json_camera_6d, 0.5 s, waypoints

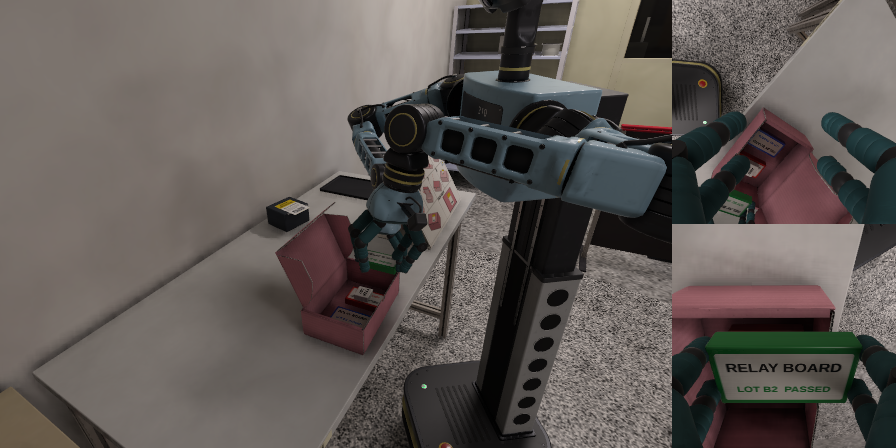R 118 92 989, -3 94 35, 89 18 -42, 97, tips 18 -56 132, 19 57 132, -19 56 132, -19 -56 132. L 77 58 630, -16 88 45, -97 -4 -25, 52, tips 19 34 131, 19 -34 131, -19 -34 131, -19 34 131. Base. Camera 1501, -5 -88 -48
{"right": {"position": [0.118, 0.092, 0.989], "rotation": [0.456, -0.295, 0.840, 0.889, 0.181, -0.419], "gripper": 0.097, "thumb": [0.018, -0.056, 0.132], "index": [0.019, 0.057, 0.132], "middle": [-0.019, 0.056, 0.132], "ring": [-0.019, -0.056, 0.132]}, "left": {"position": [0.077, 0.058, 0.630], "rotation": [0.202, 0.478, -0.855, -0.966, -0.045, -0.253], "gripper": 0.052, "thumb": [0.019, 0.034, 0.131], "index": [0.019, -0.034, 0.131], "middle": [-0.019, -0.034, 0.131], "ring": [-0.019, 0.034, 0.131]}, "base": [0.000, 0.000, 0.000]}

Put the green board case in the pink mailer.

{"right": {"position": [0.023, 0.156, 0.903], "rotation": [0.454, -0.288, 0.843, 0.890, 0.179, -0.419], "gripper": 0.082, "thumb": [0.018, -0.049, 0.133], "index": [0.019, 0.045, 0.134], "middle": [-0.019, 0.044, 0.134], "ring": [-0.019, -0.044, 0.134]}, "left": {"position": [0.077, 0.058, 0.630], "rotation": [0.201, 0.478, -0.855, -0.967, -0.045, -0.253], "gripper": 0.053, "thumb": [0.019, 0.035, 0.131], "index": [0.019, -0.035, 0.131], "middle": [-0.019, -0.034, 0.131], "ring": [-0.019, 0.035, 0.131]}, "base": [0.000, 0.000, 0.000]}
